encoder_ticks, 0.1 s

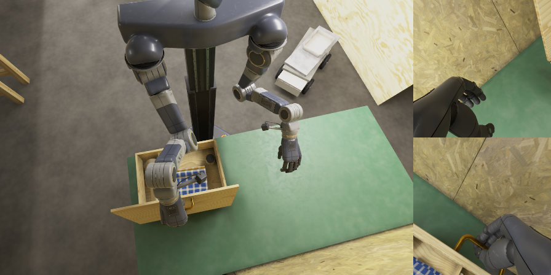R joints -15 56 21 88 -18 -114 -14, 557 -191 1265, -19 -1 -98, 98 2 -19, 0, tips 16 42 123, 24 49 124, 5 47 122, -12 48 122, -27 54 110. L joints 40 -4 -19 121 19 -75 -25, 434 260 1112, 18 -2 -98, -98 8 -18, 45, tips 14 -17 125, 21 -77 126, 4 -78 125, -13 -78 122, -28 -80 109. Torso joints 816. Base. Camera 641 -115 2060, -38 7 -92, 20 98 0
1879,2687,2282,3044,1844,755,1894,0,16,42,123,24,49,124,5,47,122,-12,48,122,-27,54,110,2508,2007,1835,3426,2268,1199,1766,45,14,-17,125,21,-77,126,4,-78,125,-13,-78,122,-28,-80,109,816,0,0,2048

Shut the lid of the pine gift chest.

1874,2674,2283,3079,1845,745,1896,0,19,71,107,20,36,118,5,44,120,-12,44,120,-26,49,108,2508,2007,1835,3425,2268,1200,1766,46,15,-17,125,21,-77,126,4,-78,125,-13,-78,122,-28,-80,109,816,0,0,2048
